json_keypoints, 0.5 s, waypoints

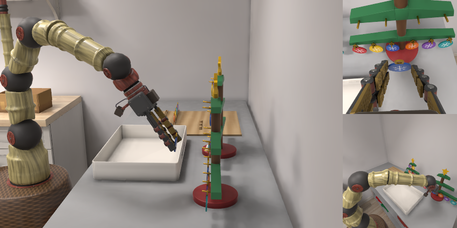R 544 -450 1020, 53 -17 -83, -31 -95 -1, 47. Base. Camera 351 -1554 1410, 17 95 -26, 98 -18 -3
{"arm": {"points": [480.5, -430.0, 1119.8, 554.8, -418.2, 1020.5, 534.1, -482.0, 1020.0]}, "base": [0.0, 0.0, 0.000]}

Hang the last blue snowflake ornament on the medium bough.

{"arm": {"points": [490.6, -530.3, 1120.3, 563.7, -521.9, 1020.4, 543.4, -581.9, 1020.6]}}
